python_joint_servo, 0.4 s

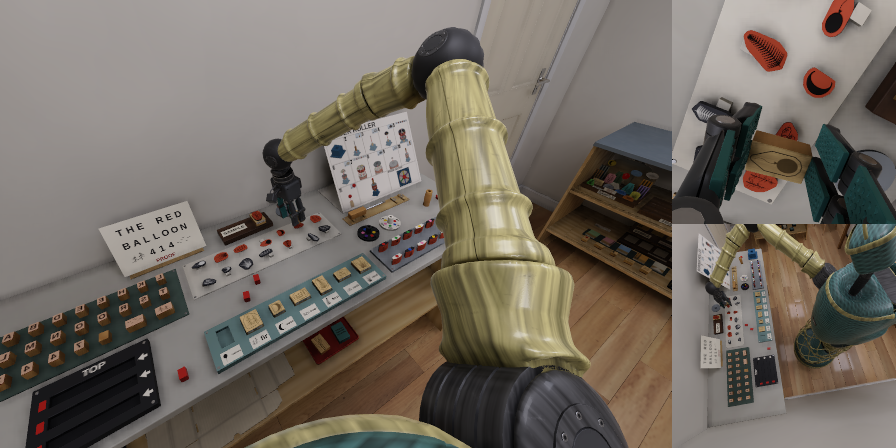R joints 124 42 27 91 113 57 -66, 799 -435 76, 1 -10 -100, 100 8 0, 49. Torso joints 629. Base. Head -40 40. Camera 116 -56 683, 59 -49 -65, -64 -77 0
arm.servo_j([2.163, 0.731, 0.474, 1.588, 1.976, 0.994, -1.148])
arm.gripper.move(0.049)
torso.move(0.629)
base.move(0.000, 0.000, 0.000)
head.move(-0.696, 0.701)

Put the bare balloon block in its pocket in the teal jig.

arm.servo_j([2.208, 0.665, 0.460, 1.777, 1.940, 0.934, -0.887])
arm.gripper.move(0.040)
